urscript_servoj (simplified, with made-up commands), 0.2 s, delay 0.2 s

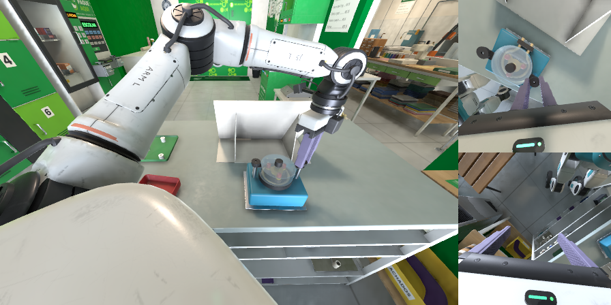R joints -27 125 50 99 -56 100 -145, 397 -332 1139, 0 0 -100, 0 100 0, 128. L joints 121 26 -122 79 -59 80 128, 533 172 1007, 0 0 -100, 100 -8 0, 25. Torso joints 344. Base. Head 48 39. Camera 127 64 1324, 52 58 -63, 74 -67 0
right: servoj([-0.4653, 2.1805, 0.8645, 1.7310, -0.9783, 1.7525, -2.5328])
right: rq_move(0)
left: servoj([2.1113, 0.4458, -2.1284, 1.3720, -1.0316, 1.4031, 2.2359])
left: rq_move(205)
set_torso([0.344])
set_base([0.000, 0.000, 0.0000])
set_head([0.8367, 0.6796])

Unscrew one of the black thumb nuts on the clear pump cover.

left: servoj([2.1479, 0.4250, -2.1913, 1.3756, -0.9796, 1.3689, 2.7487])
left: rq_move(183)
set_base([0.000, 0.000, -0.0002])
